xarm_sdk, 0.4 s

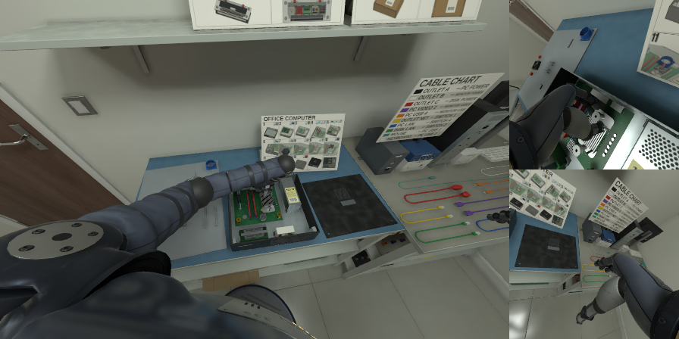R 410 -409 374, 0 0 -100, 100 0 0, 96, tips 15 -12 123, 21 106 124, 4 106 125, -13 107 122, -28 104 102. L 551 144 65, 1 -19 -98, 4 -98 19, 23, tips 15 -27 124, 24 -66 125, 6 -66 125, -10 -40 65, -22 -39 58. Base. Camera 122 29 727, 60 24 -76, 37 -93 0
right.set_servo_cartesian([409.9, -409.1, 374.1, -180.0, 0.0, 90.0])
right.set_gripper_position(850)
right.move_thumb(15.0, -12.0, 123.1)
right.move_index(21.1, 105.6, 124.2)
right.move_middle(4.0, 106.3, 125.3)
right.move_ring(-12.5, 106.7, 121.6)
right.move_little(-28.2, 104.4, 102.2)
left.set_servo_cartesian([550.9, 143.9, 65.4, 169.2, 0.0, 2.6])
left.set_gripper_position(206)
left.move_thumb(15.3, -27.5, 124.3)
left.move_index(23.7, -65.7, 125.3)
left.move_middle(6.0, -65.9, 125.4)
left.move_ring(-9.8, -40.0, 64.9)
left.move_little(-21.7, -39.5, 58.0)
base.move(0.0, 0.0, 0.0)

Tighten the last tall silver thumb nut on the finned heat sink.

right.set_servo_cartesian([409.9, -409.7, 373.9, -180.0, 0.0, 90.0])
left.set_servo_cartesian([551.2, 143.8, 66.3, 169.2, 0.0, 3.6])
left.set_gripper_position(103)
left.move_thumb(15.3, -34.2, 123.4)
left.move_index(23.7, -60.7, 125.3)
left.move_middle(6.0, -60.0, 124.5)
left.move_ring(-9.8, -40.4, 66.1)
left.move_little(-20.8, -38.7, 60.0)
